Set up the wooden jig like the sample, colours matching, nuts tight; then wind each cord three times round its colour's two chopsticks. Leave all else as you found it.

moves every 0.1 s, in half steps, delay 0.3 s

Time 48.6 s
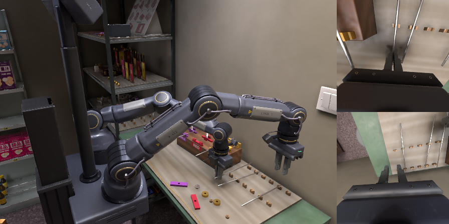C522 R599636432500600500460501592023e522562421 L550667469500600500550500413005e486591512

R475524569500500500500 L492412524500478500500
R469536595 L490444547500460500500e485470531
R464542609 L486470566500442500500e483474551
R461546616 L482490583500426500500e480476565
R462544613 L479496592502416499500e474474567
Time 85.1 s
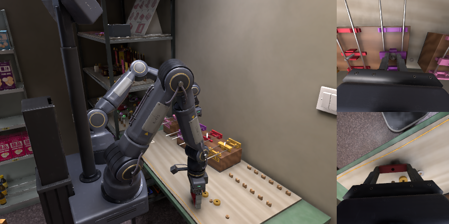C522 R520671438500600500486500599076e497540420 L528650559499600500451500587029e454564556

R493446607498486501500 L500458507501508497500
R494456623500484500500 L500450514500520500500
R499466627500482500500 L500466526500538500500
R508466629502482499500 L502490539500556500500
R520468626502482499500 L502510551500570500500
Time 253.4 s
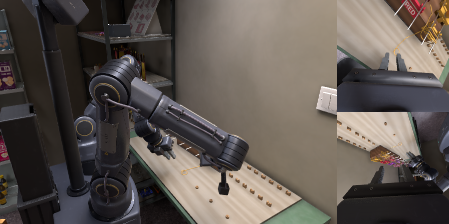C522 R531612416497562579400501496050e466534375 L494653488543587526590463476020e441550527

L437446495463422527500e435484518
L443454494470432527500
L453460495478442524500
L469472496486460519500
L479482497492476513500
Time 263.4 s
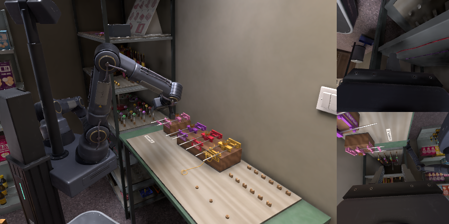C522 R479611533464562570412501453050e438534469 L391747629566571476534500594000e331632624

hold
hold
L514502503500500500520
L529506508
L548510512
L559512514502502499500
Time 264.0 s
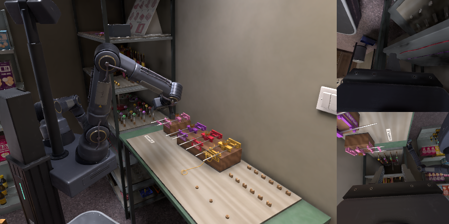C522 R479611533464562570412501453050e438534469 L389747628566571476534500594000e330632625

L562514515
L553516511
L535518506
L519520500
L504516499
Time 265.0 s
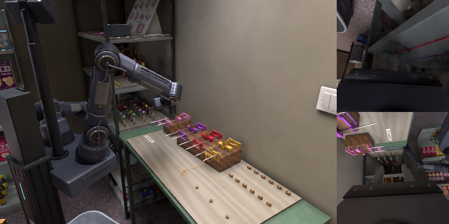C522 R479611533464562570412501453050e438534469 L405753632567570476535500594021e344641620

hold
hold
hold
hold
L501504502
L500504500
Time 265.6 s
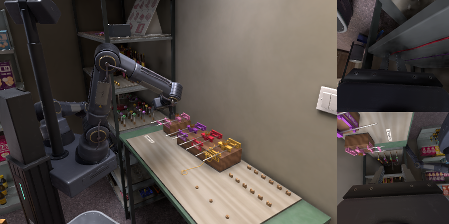C522 R479611533464562570412501453050e438534469 L405753632567570475535500594007e344642620

L496496501e491494504
L488486500
L469480496
L452476488
L439478483
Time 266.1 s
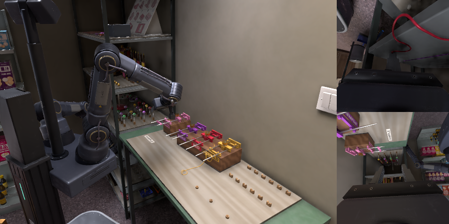C522 R480612533464562570412501453050e438534469 L404753632567570475535500594000e343640621

L435480480
L447486484
L465490490
L484494494
hold
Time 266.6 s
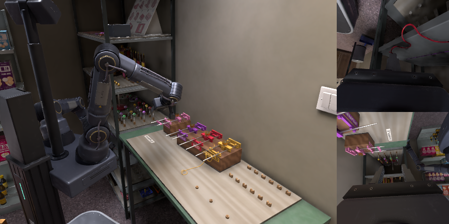C522 R479611533464562570412501453050e438534469 L391748629567570476534500594000e331633624

hold
hold
hold
hold
L500500500
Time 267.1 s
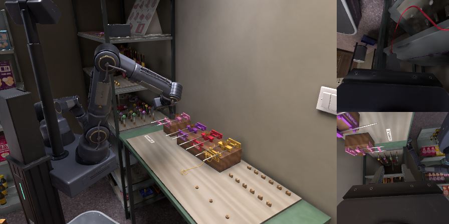C522 R479611533464562570412501453050e438534469 L388747628567570476535500594000e330632625

hold
hold
hold
hold
hold
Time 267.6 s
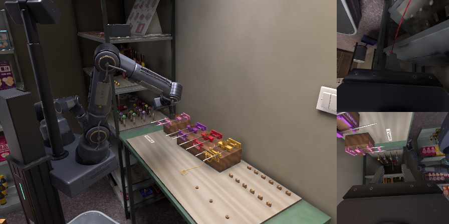C522 R479611533464562570412501453050e438534469 L388747628567570475535500594000e330632624

hold
hold
hold
hold
hold
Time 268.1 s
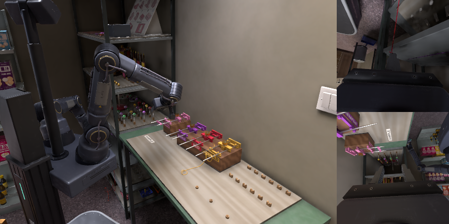C522 R479611533464562570412501453050e438534469 L388747628567570475535500594000e330632624

hold
L499498498
L496492491502500503500
L493486478504500509500
L485472459506500517500e487444509
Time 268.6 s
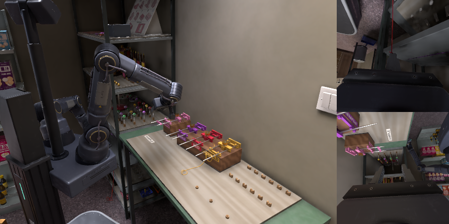C522 R479611533464562570412501453050e438534469 L388747628567570475535500594000e330632625

L477460439509500525500
L468446418514500532500
L464438404515500538500
L462428398515502541500
L464422397515502541500e483438496
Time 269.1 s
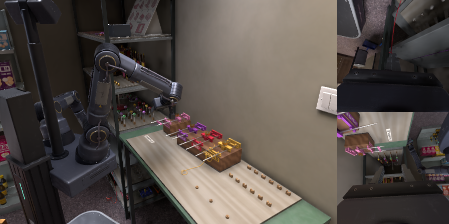C522 R479611533464562570412501453050e438534469 L385741618556580480534500594000e326617626

L472410406515504538500
L485400419514506532500
L500386433511510524500
L512382449511512517500
L521374462509514511500
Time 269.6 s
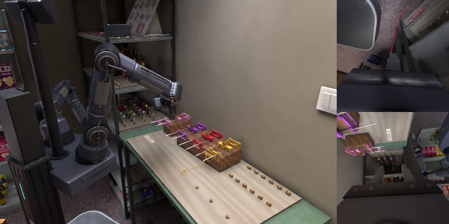C522 R479611533464562570412501453050e438534469 L377720594526596492536498593000e325599625

L527372468507514507500
L531372475506514506500
L534372475505516504500e494380413
L534374475505516504500e463410424
L533370474505516504500e451428432
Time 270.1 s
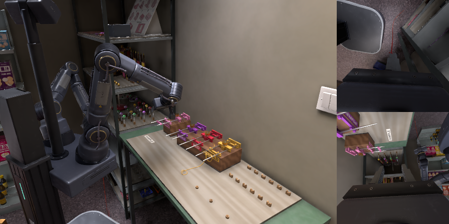C522 R479612533464562570412501453050e438534469 L381689583513599498547495588000e338564610

L533370474506514506500e451442436
L533372474504514507500
L534372475503516505500
L534372475503516505500
L529386479505514504500
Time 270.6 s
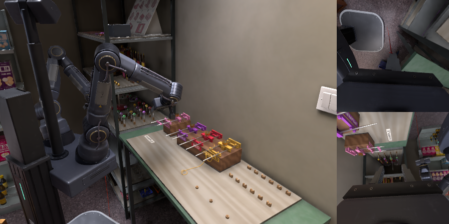C522 R479612533464562570412501453050e438534469 L389657577508600503559493581000e328545592

L526402481502510503500
L520428487501508502500
L513454491
L508478497500502500500
hold
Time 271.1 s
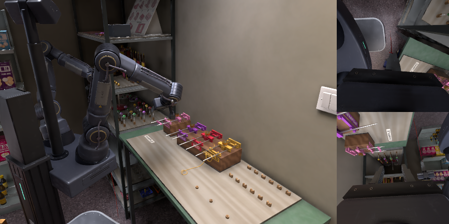C522 R480612533464562570412501453050e438534469 L396627571504600506569493572000e323539582

hold
hold
hold
L497500499
hold
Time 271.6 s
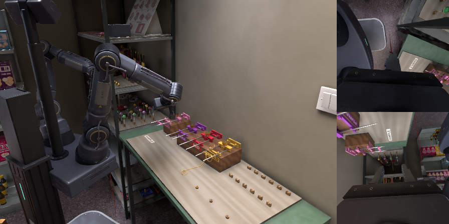C522 R480612533464562570412501453050e438534469 L397624571504600506570493572000e323539582

B500499499
B500493492
B500481478
B500467461
B499455447
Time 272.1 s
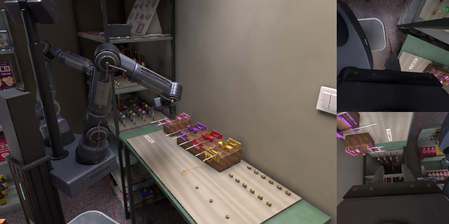C522 R480611533464562570411501454050e439534468 L398625571504600506570493572000e324539582

B498445436
B497439429
B497437425
B498439427
B498444434
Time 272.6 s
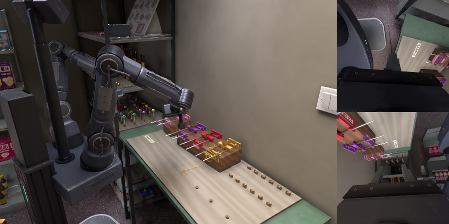C522 R500612500476562575405501469050e449534439 L425625551505600505581493559000e358539573

B498451442
B499462455
B500475470
B500490488
hold
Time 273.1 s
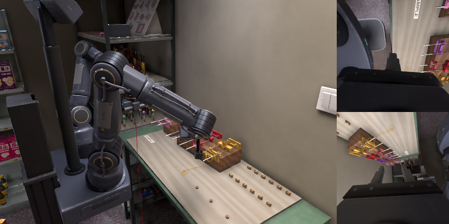C522 R518612449494562579400501492050e454534404 L457624516506600504592493538000e395539555

hold
hold
hold
hold
R497498499
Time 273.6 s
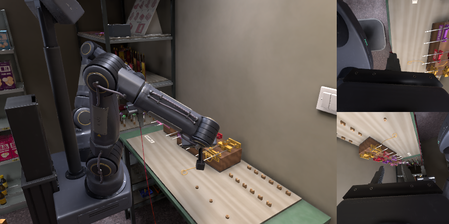C522 R519611442497562578400501496050e454534401 L461625511506600503593493535000e398539553

hold
hold
hold
hold
hold
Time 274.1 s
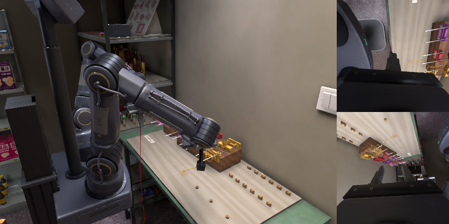C522 R519612442497562579400501496050e454534401 L461624511506600503593493535000e398539553

hold
hold
hold
hold
hold
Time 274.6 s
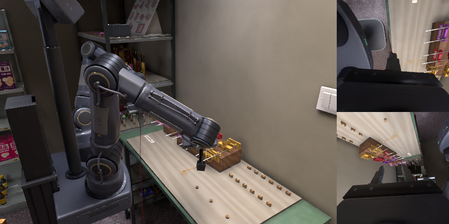C522 R519612442497562579400501496050e454534401 L461624511506600503593493535000e398539553

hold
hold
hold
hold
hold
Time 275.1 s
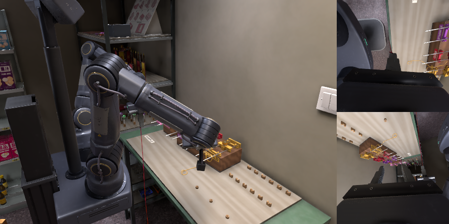C522 R519612442497562579400501496050e454534401 L461624511506600503593493535000e398539553

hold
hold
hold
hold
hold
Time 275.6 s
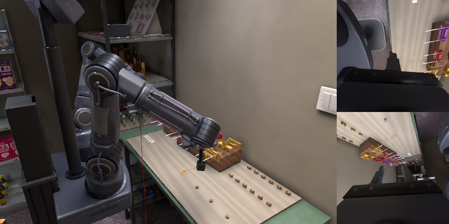C522 R519612442497562579400501496050e454534401 L461624511506600503593493535000e398539553

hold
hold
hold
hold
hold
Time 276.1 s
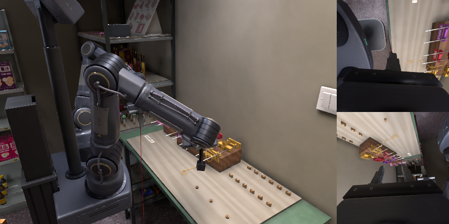C522 R519612442497562579400501496050e454534401 L461624511506600503593493535000e398539553

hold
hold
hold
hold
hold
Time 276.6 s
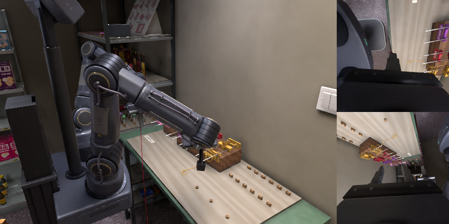C522 R519612442497562579400501496050e454534401 L461624511506600503593493535000e398539553

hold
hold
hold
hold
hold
